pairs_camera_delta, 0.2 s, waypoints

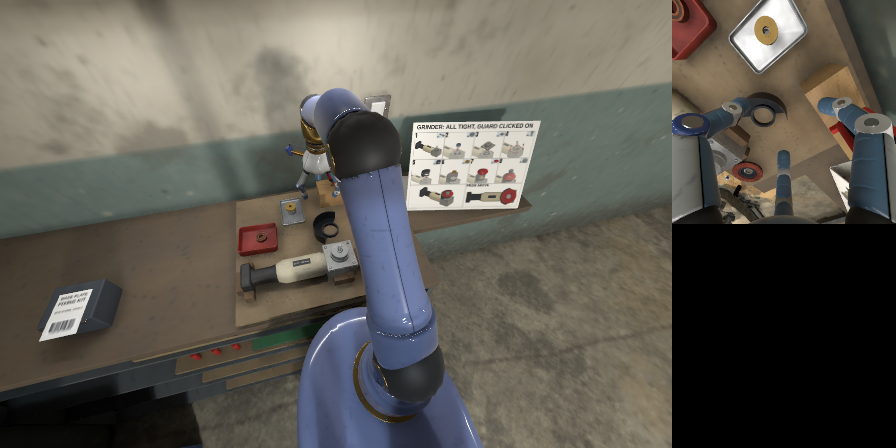R -52 -112 787, -2 61 79, 80 -47 38, 86, tips 0 -51 147, 44 25 147, -44 25 146. Base. Head -14 52. Camera 697, 0 -62 -78

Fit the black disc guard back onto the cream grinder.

position x=+6 y=+38 z=+7 rotation rx=-0.5 ry=-1.3 rz=-2.2 grip=+5 thumb thumb_x=+0 thumb_y=-3 thumb_z=+0 index index_x=+2 index_y=+1 index_z=+0 middle middle_x=-2 middle_y=+2 middle_z=+0 | base forward=+0 left=+0 turn_left=+0.0 | head pan=-0.1 tilt=+0.0
